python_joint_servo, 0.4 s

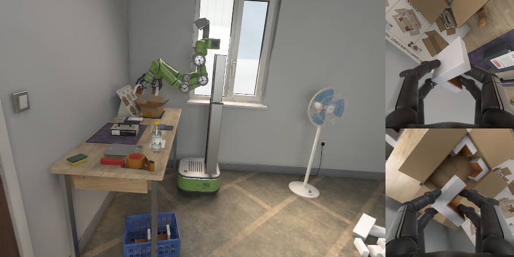R joints -11 -18 82 57 73 -155 38, 492 -88 261, 9 13 -99, 73 67 15, 30, tips 19 -23 146, 18 23 146, -18 23 146, -18 -24 146. L joints 0 -14 64 82 38 -114 -10, 600 198 311, 62 0 -79, -53 74 -41, 31, tips 18 22 146, 18 -25 146, -18 -23 146, -18 25 146. Torso joints 793. Base. Camera 122 2229 657, -1 -95 -33, -100 -1 6
right.servo_j([-0.196, -0.309, 1.439, 1.000, 1.267, -2.699, 0.660])
right.gripper.move(0.030)
right.move_thumb(0.019, -0.023, 0.146)
right.move_index(0.018, 0.023, 0.146)
right.move_middle(-0.018, 0.023, 0.146)
right.move_ring(-0.018, -0.024, 0.146)
left.servo_j([0.000, -0.250, 1.120, 1.427, 0.661, -1.998, -0.174])
left.gripper.move(0.031)
left.move_thumb(0.018, 0.022, 0.146)
left.move_index(0.018, -0.025, 0.146)
left.move_middle(-0.018, -0.023, 0.146)
left.move_ring(-0.018, 0.025, 0.146)
torso.move(0.793)
base.move(0.000, 0.000, 0.000)

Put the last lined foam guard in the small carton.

right.servo_j([-0.221, -0.212, 1.340, 0.804, 1.151, -2.579, 0.584])
right.gripper.move(0.015)
right.move_thumb(0.018, -0.015, 0.144)
right.move_index(0.019, 0.011, 0.142)
right.move_middle(-0.017, 0.011, 0.143)
right.move_ring(-0.017, -0.012, 0.143)
left.servo_j([0.000, -0.222, 1.085, 1.456, 0.678, -2.029, -0.157])
left.gripper.move(0.016)
left.move_thumb(0.018, 0.016, 0.144)
left.move_index(0.018, -0.014, 0.144)
left.move_middle(-0.018, -0.014, 0.143)
left.move_ring(-0.018, 0.015, 0.144)
torso.move(0.789)
